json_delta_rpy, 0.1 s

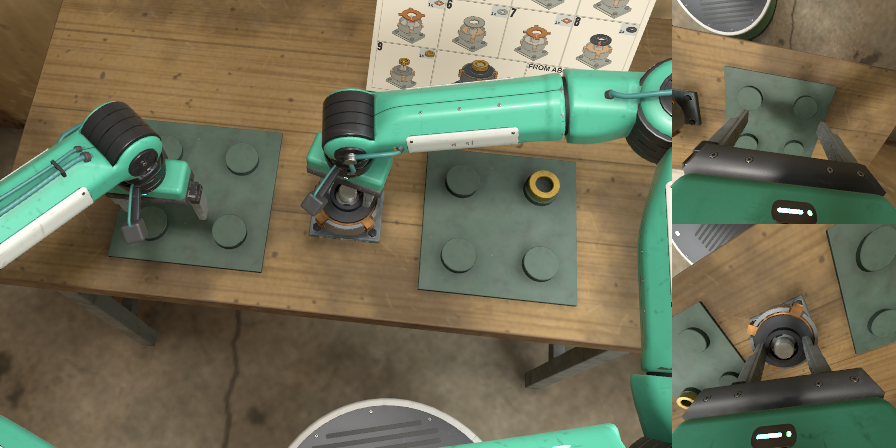R 538 21 88, 0 0 -100, 49 87 0, 53. L 539 293 122, -1 0 -100, 25 97 0, 102. Camera 144 94 1049, 34 -5 -94, -14 -99 0

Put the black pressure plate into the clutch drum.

{"right": {"position": {"x": 0.1, "y": 0.0, "z": -1.2}, "grip": 0.40}}
